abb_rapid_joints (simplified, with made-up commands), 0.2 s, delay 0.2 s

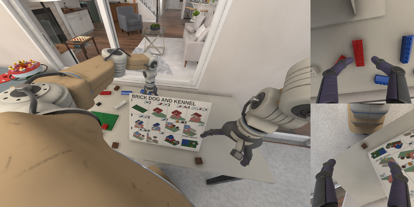R joints 115 -3 -106 96 -71 22 99, 345 -40 243, 0 0 -100, 0 100 0, 126, tips 0 -74 146, 0 74 147. L joints 81 39 -100 51 -73 5 39, 458 437 72, -1 -1 -100, -44 90 0, 44, tips 0 30 146, 0 -30 147. Torso joints 492. Base. Head 42 48. Camera 82 55 640, 49 45 -75, 67 -74 0
T_ROB_R: MoveAbsJ [115.2,-2.9,-105.8,95.6,-70.7,21.9,99.0], v10, fine, tool0;
T_ROB_R: g_MoveTo 126.1;
T_ROB_R: Set_thumb [0.0,-74.4,146.1];
T_ROB_R: Set_index [0.0,73.6,146.7];
T_ROB_L: MoveAbsJ [81.3,39.1,-100.2,50.8,-72.5,4.6,38.9], v10, fine, tool0;
T_ROB_L: g_MoveTo 44.1;
T_ROB_L: Set_thumb [0.0,30.4,145.5];
T_ROB_L: Set_index [0.0,-30.3,146.6];
Set_torso [492.3];
Set_base [0.0,0.0,0.0];
Set_head [41.9,48.1];

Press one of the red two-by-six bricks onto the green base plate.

T_ROB_L: MoveAbsJ [81.3,35.6,-100.3,45.7,-72.6,5.3,40.6], v150, fine, tool0;
T_ROB_L: g_MoveTo 44.6;
T_ROB_L: Set_thumb [0.0,31.0,145.5];
T_ROB_L: Set_index [0.0,-30.7,146.5];
Set_base [0.0,-0.1,0.0];
Set_head [41.8,48.1];
